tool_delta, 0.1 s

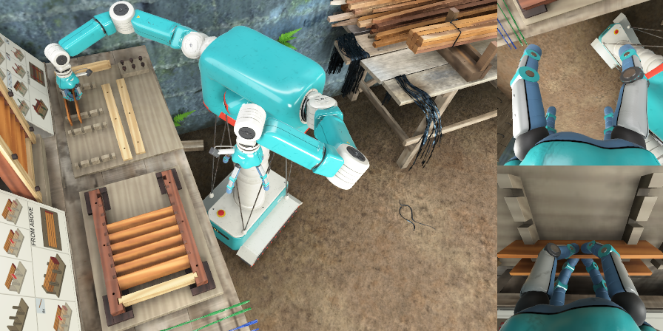R -657 1196 1187, 0 100 0, -38 0 -92, 9, tips 0 -11 123, 11 0 123, 0 11 122, -11 0 123. L 46 910 630, 0 100 0, -79 0 61, 126, tips 0 73 123, 73 0 123, 0 -73 123, -73 0 123. Base. Camera 1253, 5 81 58, 100 -6 0

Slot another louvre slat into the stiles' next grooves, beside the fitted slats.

R500500494500500500491t500508496i486500493m500489494r514500492 L500500500 B500500500
